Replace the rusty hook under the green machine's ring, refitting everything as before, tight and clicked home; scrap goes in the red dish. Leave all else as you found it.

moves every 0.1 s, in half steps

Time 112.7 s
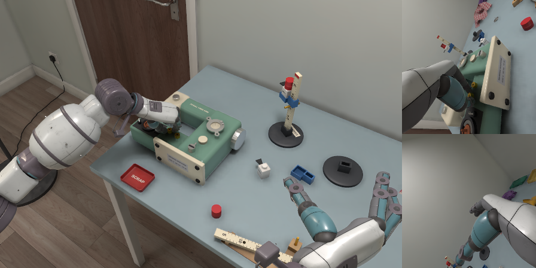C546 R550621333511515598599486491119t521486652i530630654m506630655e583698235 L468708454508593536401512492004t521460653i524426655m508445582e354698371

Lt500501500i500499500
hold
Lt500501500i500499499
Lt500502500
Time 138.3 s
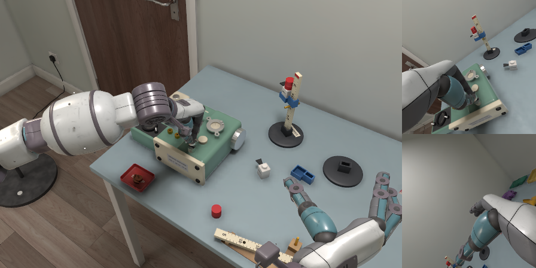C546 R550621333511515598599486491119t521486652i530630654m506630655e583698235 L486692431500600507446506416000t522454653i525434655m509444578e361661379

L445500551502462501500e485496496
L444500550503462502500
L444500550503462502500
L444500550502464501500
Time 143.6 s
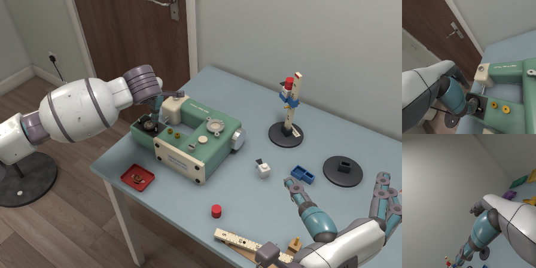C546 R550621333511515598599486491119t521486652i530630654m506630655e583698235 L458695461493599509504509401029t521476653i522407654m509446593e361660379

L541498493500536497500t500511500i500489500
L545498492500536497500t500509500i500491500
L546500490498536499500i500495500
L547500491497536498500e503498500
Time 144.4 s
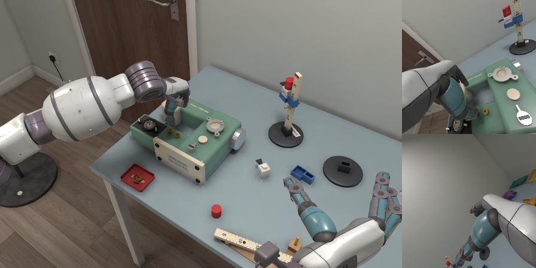C546 R550621333511515598599486491119t521486652i530630654m506630655e583698235 L476694458499600509457508410044t521486653i522397654m509446593e363661379

L547502491498536499500
L546498493497534498500
L546498493498534496500e522500504
L546498493500536497500
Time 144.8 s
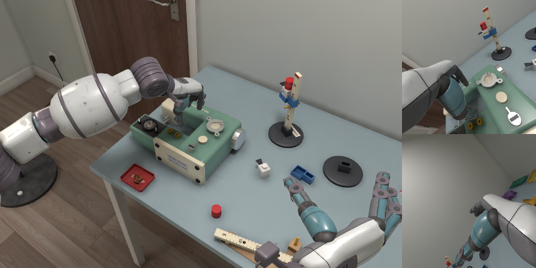C546 R550621333511515598599486491119t521486652i530630654m506630655e583698235 L487694456502600507433507426044t521486653i522397654m509446593e368662380

L545500492500536497500
L547498491498536496500
L546500493498536499500
L547500491498536499500
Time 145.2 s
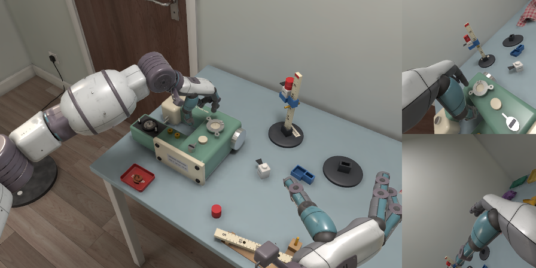C546 R550621333511515598599486491119t521486652i530630654m506630655e583698235 L497694454505600505416507446044t521486653i522397654m509446593e375664381

L545502492498534499500
L543500493498532499500
L535498494498526499500e542500502
L525500494498518499500e526496500
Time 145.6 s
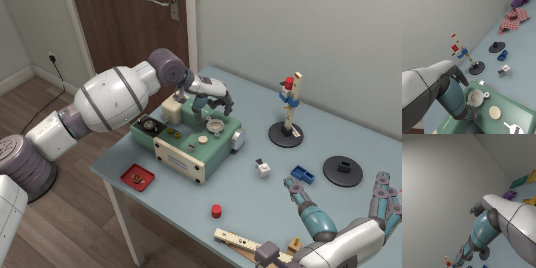C546 R551621333511515598599486491119t521486652i530630654m506630655e583698235 L506694453506600503407507465044t521486653i522397654m509446593e385665382

L512500497498510499500
L506500499
hold
hold
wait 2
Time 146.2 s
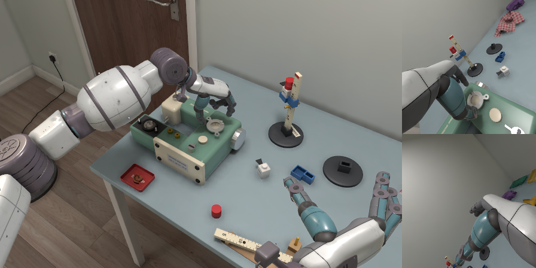C546 R550621333511515598599486491119t521486652i530630654m506630655e583698235 L507694452507600502406507467044t521486653i522397654m509446593e387665382

Lt500501501i500498501
Lt500507501i502491501m499498513
Lt500516501i506484501m498488538
Lt500522499i507478499m499453556
Lt500520498i509486499m501429545
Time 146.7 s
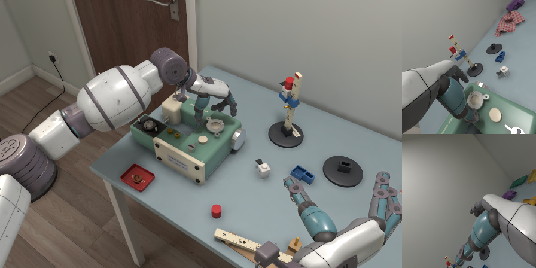C546 R550621333511515598599486491119t521486652i530630654m506630655e583698235 L507694452507600502406507467076t521502654i527380656m507432633e387665382

Li507491498m502447522
Lm502470502
Lm501487499
hold
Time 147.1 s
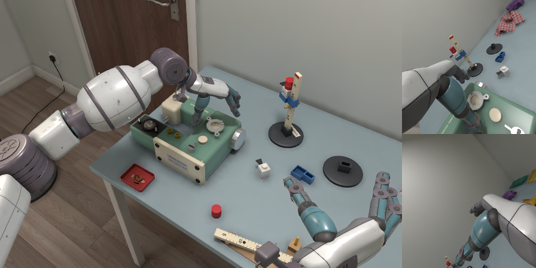C546 R550621333511515598599486491119t521486652i530630654m506630655e583698235 L507694452507600502406507467119t521514652i533375655m509374654e387665382

hold
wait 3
L500502500t500494501i500498499m500502500
L498504499t500490501i500502499m500505500
L498506499t500488501i500505499m500508500
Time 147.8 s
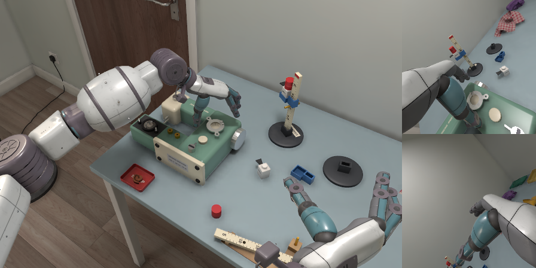C546 R550621333511515598599486491119t521486652i530630654m506630655e583698235 L507695452507600502406507467110t522506653i533377655m509373654e387665382

L498508499501502498500t500489500i501508499m500510500
L500508500t500490500i501509499m500511500
L499508502t500490500i500510500m500511500
L500506500t500492500i500510500m500511500
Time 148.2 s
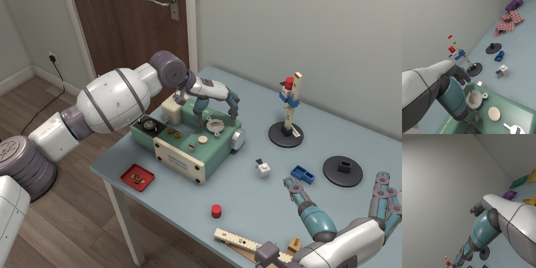C546 R550621333511515598599486491119t521486652i530630654m506630655e583698235 L507696452508600503406508468088t522495653i534387654m509385654e387666382

L498506499t500493500m500511500
L498506499t500495500i500506500m500505500
L497508500i500504500m500505500
L498510499t500496500m500501500
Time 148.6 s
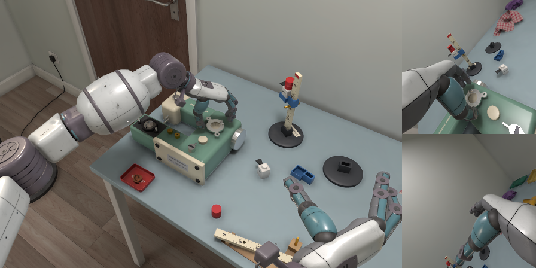C546 R550621333511515598599486491119t521486652i530630654m506630655e583698235 L506698452508600503406508468071t522487653i534396654m509396654e386667382

L498512499t500499500
L500516500t500498500i500502500m500501500
L500520500t500501500i500501500
L500516500
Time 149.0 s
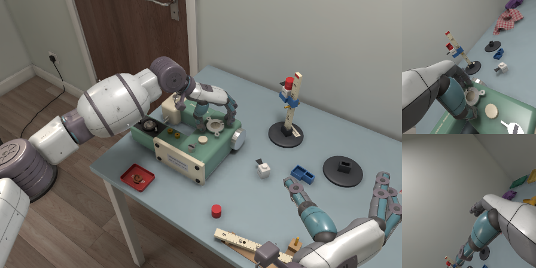C546 R550621333511515598599486491119t521486652i530630654m506630655e583698235 L506701452508600503406508468068t522486653i534398654m509396654e386668381

hold
hold
Lt500498500i500502500m500502500
Lt500495500i500505500m500505500
Li500505500
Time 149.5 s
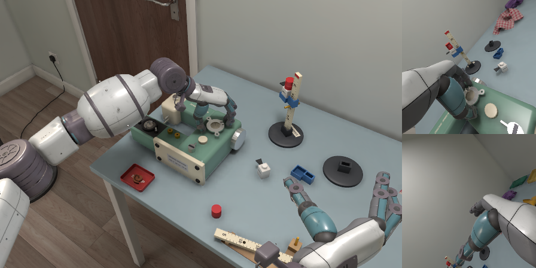C546 R550621333511515598599486491119t521486652i530630654m506630655e583698235 L506701452508600503406508468065t522485653i534400654m509399654e385669381

Lt500495500i500505500m500505500
Lt500496500i500505500m500505500
Lt500496500i500505500m500505500
Li500505500m500505500
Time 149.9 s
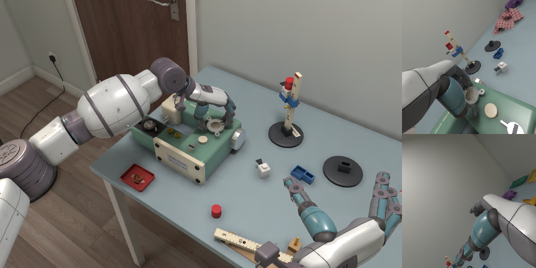C546 R550621333511515598599486491119t521486652i530630654m506630655e583698235 L506701452508600503406508468054t522480653i534406655m509406654e385669381

Lt500501500i500499500m500505500
Lt499500500i500501500m501500500
Lt500494500i500502500m500501500
Lt501487499i499506500m500503499
Lt501485498i499507499m499506498
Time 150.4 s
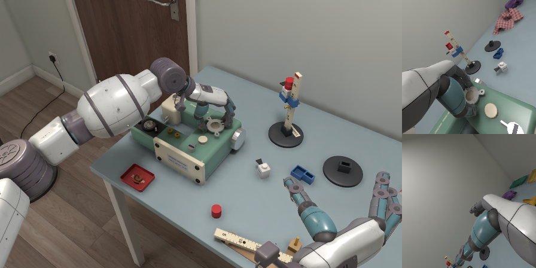C546 R550621333511515598599486491119t521486652i530630654m506630655e583698235 L506701452508600503406508468052t521480653i534407655m509407655e385669381

hold
Lt501486498i499509498m500508498
Lt501486498
hold
hold
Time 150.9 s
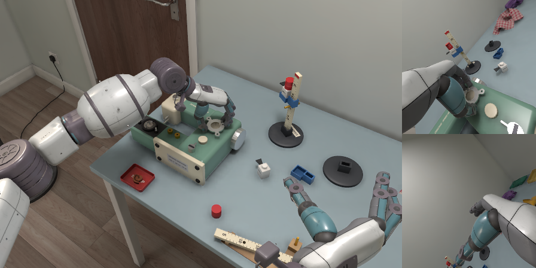C546 R550621333511515598599486491119t521486652i530630654m506630655e583698235 L506701452508600503406508468050t522478653i533408654m509408654e385669381

L496484499
L486470502500498500500
L455470508500488500500
L422484516500476500500e425486495
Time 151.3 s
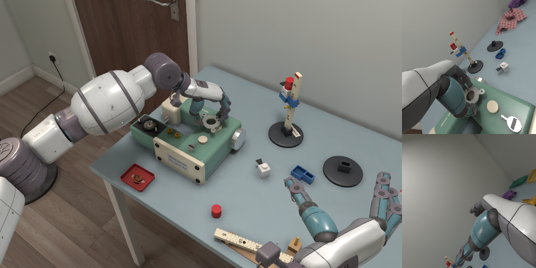C546 R551621333511515598599486491119t521486652i530630654m506630655e583698235 L500697453507600503407508463050t522478653i534408654m509408654e382667381

L398494520500468500500
L389496523500466500500
L387502521498464499500
L387502521498464499500e406494478
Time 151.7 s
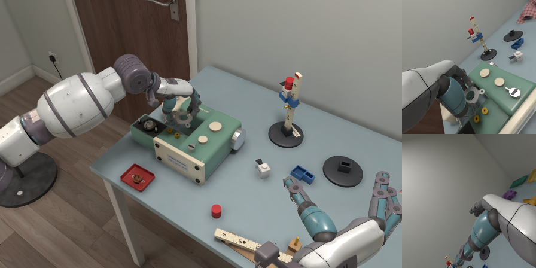C546 R550621333511515598599486491119t521486652i530630654m506630655e583698235 L480696457507600505418508443050t522478653i534408654m509408654e362666379

L387500521500466500500e414492477
L390498521500466500500e423492476
L400506518500468500500e430496476
L415516518500472500500e442496477
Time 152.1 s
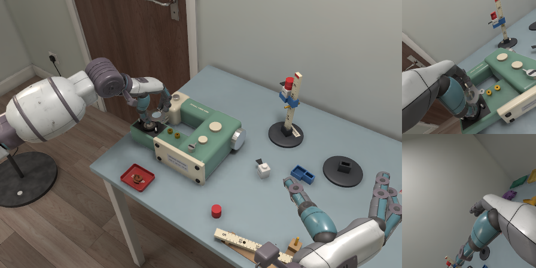C546 R550621333511515598599486491119t521486652i530630654m506630655e583698235 L458697461506600507434509425050t522478653i534408654m509408654e345665373

L447526512500484500500e464504485
L478530506500494500500
L496524499
hold
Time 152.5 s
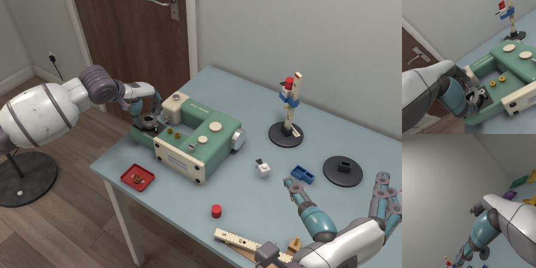C546 R550621333511515598599486491119t521486652i530630654m506630655e583698235 L450703463506600507440509420050t522478653i534408654m509408654e340666371

hold
hold
L500500500
hold
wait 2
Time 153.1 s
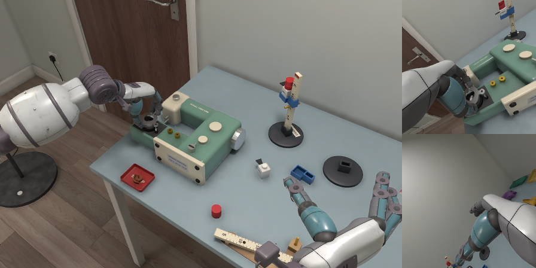C546 R550621333511515598599486491119t521486652i530630654m506630655e583698235 L450703463506600507440509420050t522478653i534408654m509408654e340666371

L498506499502500501500
L496514499
L497516500
L499510502500502500500
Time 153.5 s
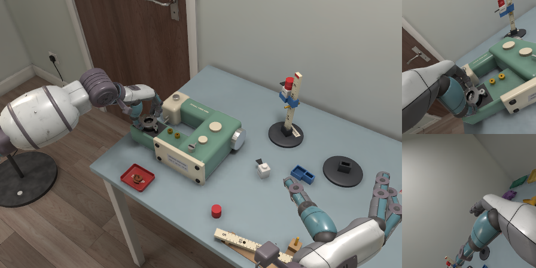C546 R550621333511515598599486491119t521486652i530630654m506630655e583698235 L450705463505600508440509420050t522478653i534408654m509408654e339667371

L500510500
L501510498
L500512500
L500512500
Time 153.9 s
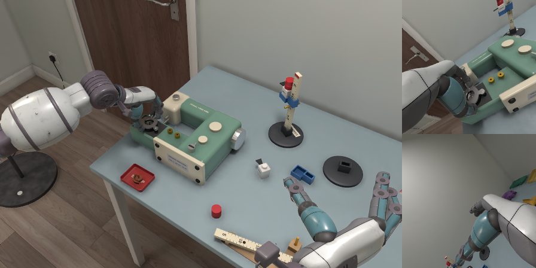C546 R550621333511515598599486491119t521486652i530630654m506630655e583698235 L450707463505600508439509421050t522478653i534408654m509408654e339667371

L498510499
hold
L500500500
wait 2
Lt500492499i500504500m500503500
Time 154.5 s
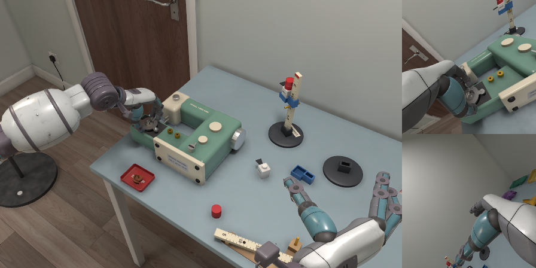C546 R550621333511515598599486491119t521486652i530630654m506630655e583698235 L450708463505600508439509421050t522478653i534408654m509408654e339668371

Lt499500500i500501500m500501500
Lt500501500i500499500m500499500
hold
Lt501500500i500499500m500499500
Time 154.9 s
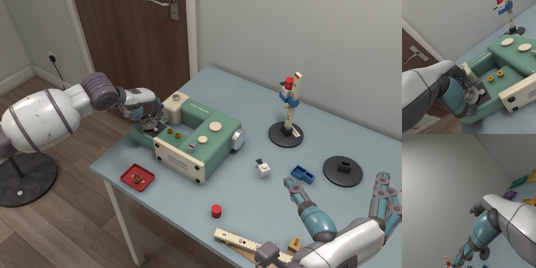C546 R550621333511515598599486491119t521486652i530630654m506630655e583698235 L450708463505600508439509421053t522480653i534406655m509407654e339668371

Lt500501500i500499500m500499500
Lt500505500i500495500m500495500
Lt500506500i500494500m500494500
Lt500503500
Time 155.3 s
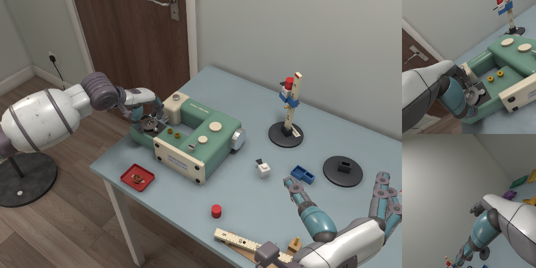C546 R550621333511515598599486491119t521486652i530630654m506630655e583698235 L450708463505600508439509421061t522484653i534402655m509402655e339668371

hold
L500496500t500499500
L500486500
L500480500
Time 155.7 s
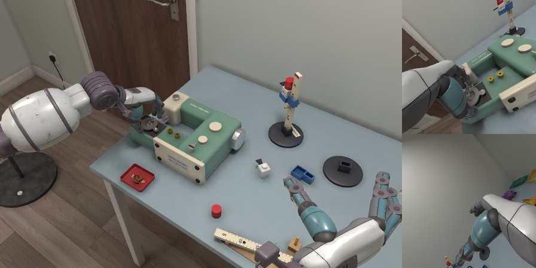C546 R550621333511515598599486491119t521486652i530630654m506630655e583698235 L450707463505600508439509421064t522485653i534400655m509400655e339668371

L500478500
L500486500
L500492500
hold
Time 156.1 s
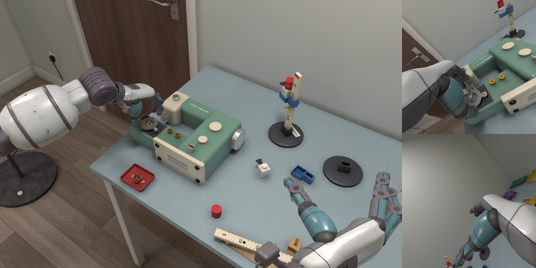C546 R550621333511515598599486491119t521486652i530630654m506630655e583698235 L450704463505600508440509421064t522484653i534400655m509400655e339667371

hold
hold
L503490500
L509480495t500498500i500502500m500502500
L529484485498508503500t500494500i500505500m500505500
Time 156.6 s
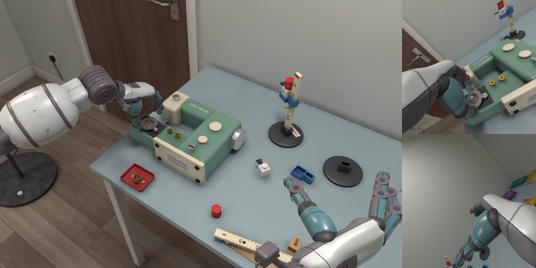C546 R550621333511515598599486491119t521486652i530630654m506630655e583698235 L451702463505600508440509421063t522484653i534400655m509401655e340666371

L551496474495516504500t500491500i500509500m500509500e532490515
L567506469494518505500t500489500i500510500m500510500
L565508469494516505500t500489500i500511500m500511500
L550506475495514504500t500490500i500510500m500506500
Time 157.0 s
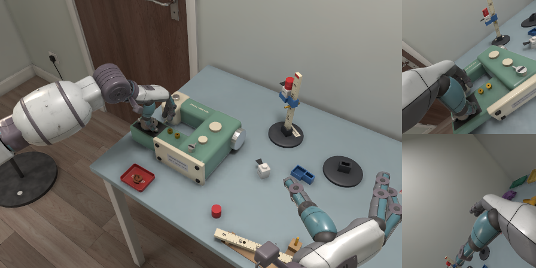C546 R550621333511515598599486491119t521486652i530630654m506630655e583698235 L461702457503600504432505427044t522474653i534410655m509410655e348666375

L529504485499510502500t500497500i500506500m500505500
L513500493500504500500t499497500i500504500m500504500
L505500496m500501500
Lt500493498i499504499m500503499
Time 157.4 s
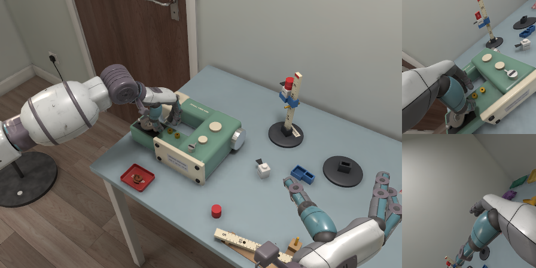C546 R550621333511515598599486491119t521486652i530630654m506630655e583698235 L466703454502600502428503431029t521468654i534418655m509417655e350666375

Lt500498500i500501500m500501500
L501500498i500499500
hold
L500500500i500499500
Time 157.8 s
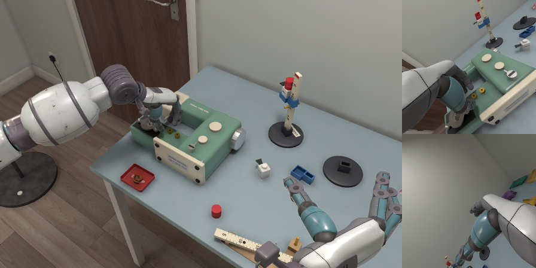C546 R550621333511515598599486491119t521486652i530630654m506630655e583698235 L467703454502600502428503431026t521465653i534419655m509418655e351666375

hold
hold
L506508499
L508516499
L510522500
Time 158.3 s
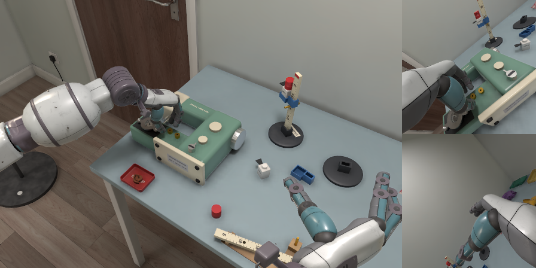C546 R550621333511515598599486491119t521486652i530630654m506630655e583698235 L468705454502600502428503431027t521466654i534419655m509418655e351667376

L507522501
L506522499
L501518498
L500510500
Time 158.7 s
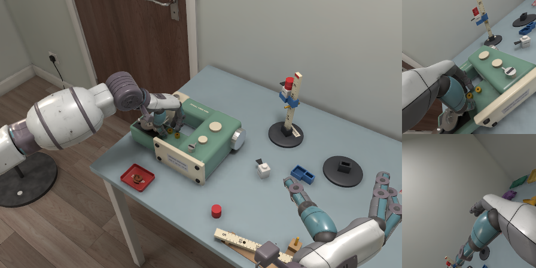C546 R550621333511515598599486491119t521486652i530630654m506630655e583698235 L469709454502600502428503431027t521466654i534419655m509418655e352668376

hold
hold
Lt500497500i500502500m500502500
Lt500494500i500505500m500505500
Lt500494500m500505500
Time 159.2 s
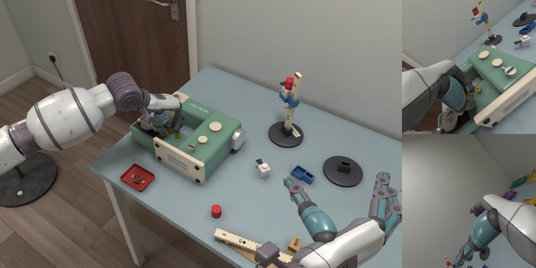C546 R550621333511515598599486491119t521486652i530630654m506630655e583698235 L469709454502600502428503431020t521462654i534422655m509422655e352669376

Lt500494500i500505500m500505500
Lt500495500i500505500m500505500
Lt500495500i500505500m500505500
Lt500494500i500505500m500505500
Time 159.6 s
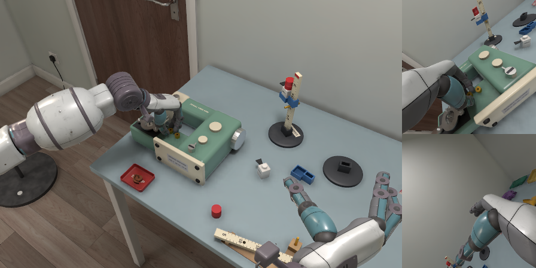C546 R550621333511515598599486491119t521486652i530630654m506630655e583698235 L469709454502600502428503431010t521457654i534427655m509426655e352669376

Lt500500499i500506500m500500499
Lt500495498i499502499m500502498
Lt501490497i499502499m500504498
Lt501489497i499501498m500505498
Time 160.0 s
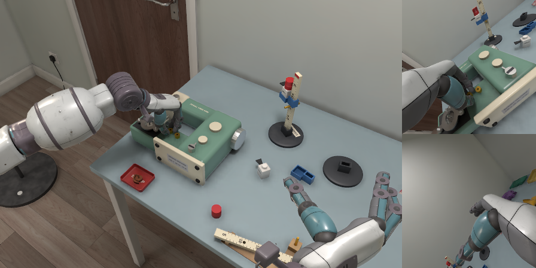C546 R550621333511515598599486491119t521486652i530630654m506630655e583698235 L469709454502600502428503431008t521457653i534429655m509427654e352669376

Li499503498
hold
hold
L500488500
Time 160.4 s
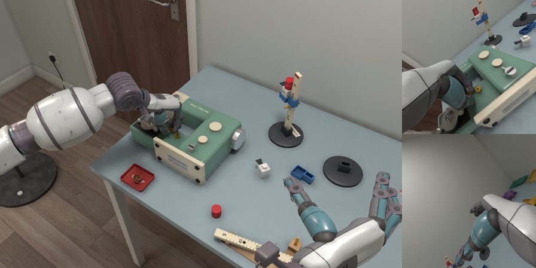C546 R550621333511515598599486491119t521486652i530630654m506630655e583698235 L468709454502600502428503431008t522455653i533428654m509427655e352669376

L497474500
L486462502500498500500
L472462504499492502500e484478495
L458476505500484500500
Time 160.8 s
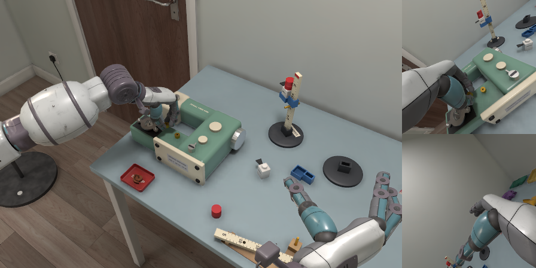C546 R550621333511515598599486491119t521486652i530630654m506630655e583698235 L465702455502600502430502428008t522455653i533428654m509427655e350666375

L451490505500480500500
L456502504500482500500
L472502504500488500500
L485502503
